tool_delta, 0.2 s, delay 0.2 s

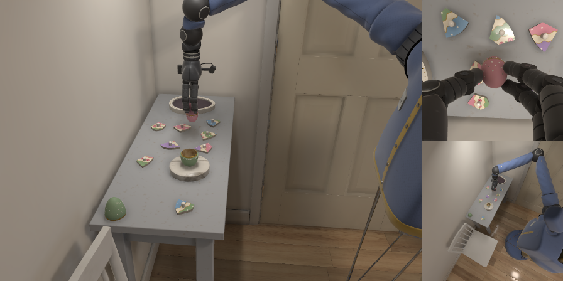R -66 580 1273, -1 100 0, -9 0 -100, 27, tips 0 -25 176, 15 25 178, -15 25 178. Base. Camera 701, 0 50 87, 100 -1 0

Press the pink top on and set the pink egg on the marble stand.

R510594482499500500485t500514495i500489496m500490497
